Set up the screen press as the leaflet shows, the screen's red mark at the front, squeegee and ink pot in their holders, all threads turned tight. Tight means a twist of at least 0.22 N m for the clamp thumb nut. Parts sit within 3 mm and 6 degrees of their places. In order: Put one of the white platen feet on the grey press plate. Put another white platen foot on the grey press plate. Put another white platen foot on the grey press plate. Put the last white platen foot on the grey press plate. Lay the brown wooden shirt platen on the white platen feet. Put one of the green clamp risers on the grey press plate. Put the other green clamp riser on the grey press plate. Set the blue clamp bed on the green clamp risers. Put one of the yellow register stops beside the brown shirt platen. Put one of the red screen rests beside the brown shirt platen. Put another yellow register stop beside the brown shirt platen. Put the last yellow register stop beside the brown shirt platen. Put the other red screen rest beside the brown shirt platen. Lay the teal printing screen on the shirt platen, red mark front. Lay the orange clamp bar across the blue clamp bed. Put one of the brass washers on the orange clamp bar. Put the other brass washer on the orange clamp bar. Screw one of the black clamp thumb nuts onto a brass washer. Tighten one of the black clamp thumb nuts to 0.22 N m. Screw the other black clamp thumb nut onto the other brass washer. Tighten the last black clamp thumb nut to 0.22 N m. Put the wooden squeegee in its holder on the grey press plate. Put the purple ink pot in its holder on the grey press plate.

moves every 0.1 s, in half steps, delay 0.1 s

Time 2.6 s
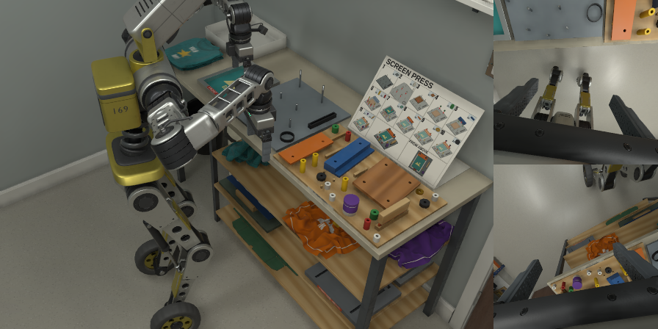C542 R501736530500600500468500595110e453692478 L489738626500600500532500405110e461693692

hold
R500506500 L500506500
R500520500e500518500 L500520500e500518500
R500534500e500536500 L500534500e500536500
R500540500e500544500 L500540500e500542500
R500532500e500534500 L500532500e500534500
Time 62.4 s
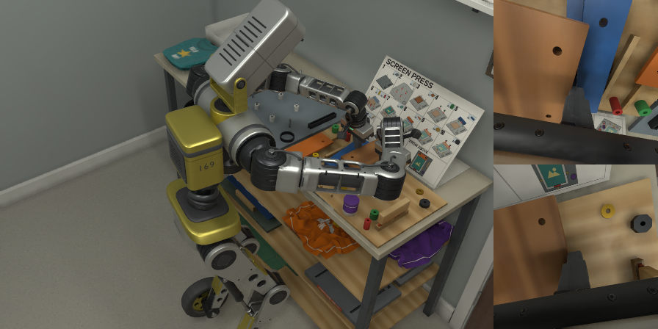C542 R613797568521597512555498417000e582733493 L590797603519597515443499582000e520747636

B500500522
R491498514 L502496491 B500500538
L503496493 B500500551
B500500562
L504496491 B500500569
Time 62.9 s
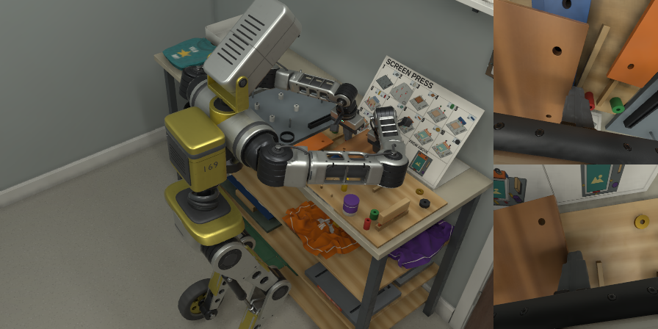C542 R609797586520597515565498424000e586733505 L582797618517597517433499575000e510747640

R490496510 B500500572
R490496510503498503500 B500500571
B500500567
B500500559
B500500548
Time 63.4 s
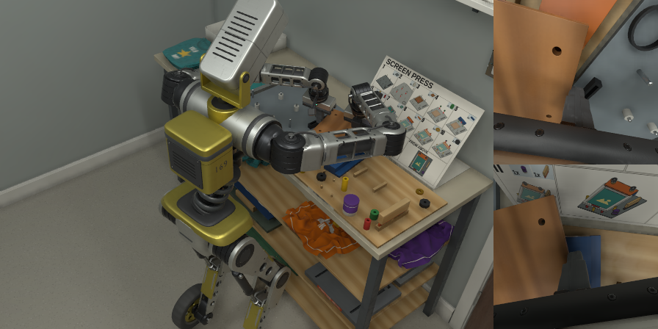C542 R593797620515597519583498444000e592733536 L559798644512597521417499555000e484747647

R491498504 B500500534
L510496490 B500500519
hold
R490498502 L512496489
hold
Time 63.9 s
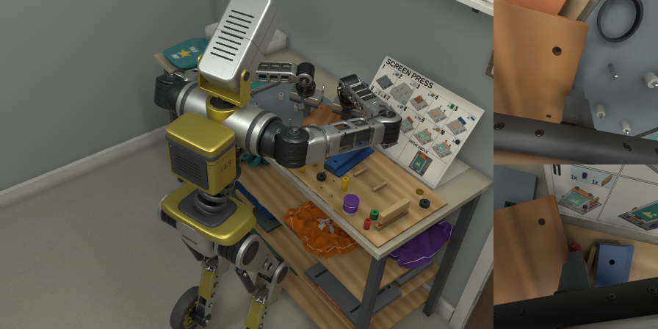C542 R586797630513597520587498451000e592733549 L550798651510597522412499548000e472747647

hold
hold
R473488516503502503500 L495486507499506496500
R455480528503508503500 L481478525499510496500
R435480541502512502500 L464478543499514496500
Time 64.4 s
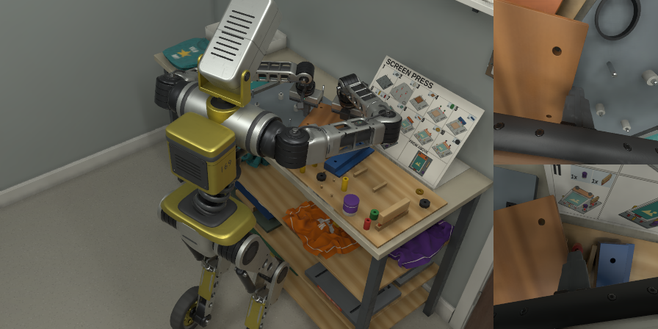C542 R584795631513597520586499449000e592733549 L548796652511597522413498549000e472747648

R424488545502514502500 L456486552497518497500
R418494548503516503500 L453492555497520497500
R417496551503516503500 L451496556497520497500
R417496551503516503500 L451498556498520498500
R415496551503516503500 L451496556500520498500
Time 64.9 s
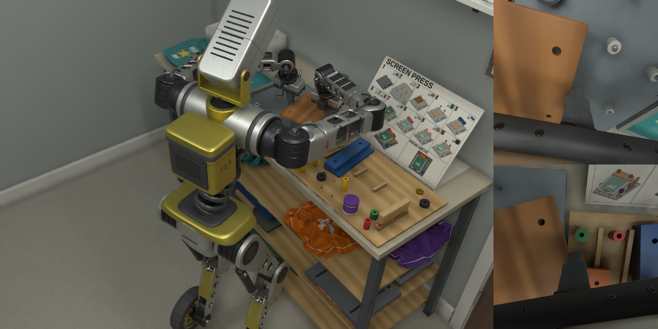C542 R567794642517597518577498437000e584732563 L534795668514597520421499562000e456745655

R417496551502518502500 L453496555499522496500
R417498551502518502500 L453496555497522497500
R415498551502516502500 L453498555497520497500
R417498551505516503500 L454498553498520498500
R419502550505516503500 L456502550498520498500
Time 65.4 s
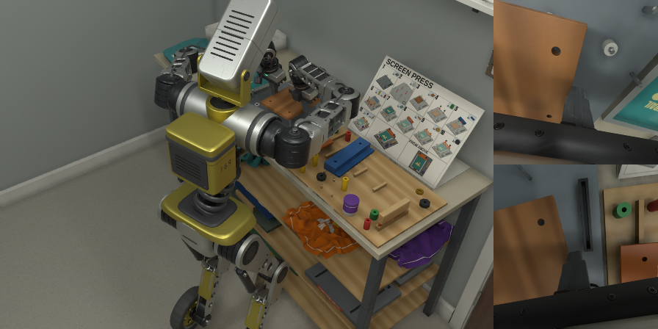C542 R548794654520597514566498425000e568733579 L520795685517597517433499574000e441744658

R424508547502516502500 L461508545498518498500
R442514535502512502500 L474516530497514497500
R462518523 L488518513497510497500
R481512514 L500510500
hold
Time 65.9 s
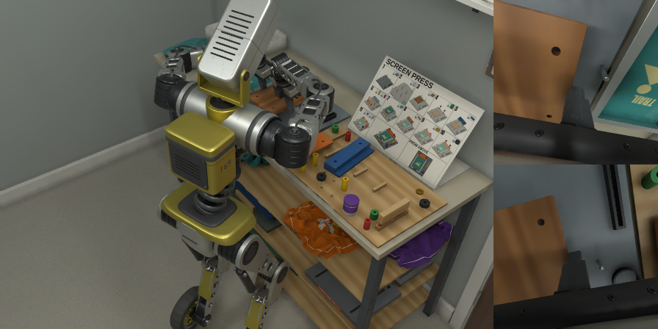C542 R535798662521597512557498418000e550735588 L511798696519597515442499581000e434744658

L508498490
hold
R493498506504500501500 L510500490
R493502504 L510506490497504497500
R492508502504502499500 L512512489499504494500
R492512502503502497500 L512514489499504494500
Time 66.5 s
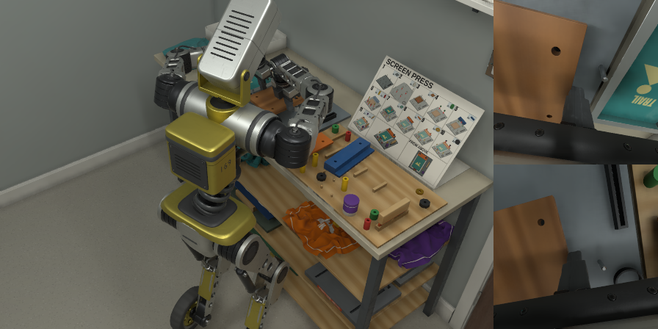C542 R535798662521597513557498418000e549736588 L510799696520597515442499582000e434744658

R491512504 L510516490497504495500
R493512506502500500500 L510516490
R493514506 L510514490
R493514506 L510514488
R491512506 L508514488
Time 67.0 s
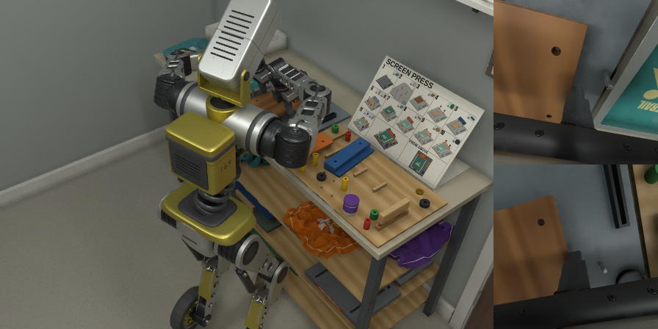C542 R535802661524596512555496417000e548738589 L511803696522596515443500582000e433746658

R491506506
R491502506
hold
hold
R497500497
R504496489
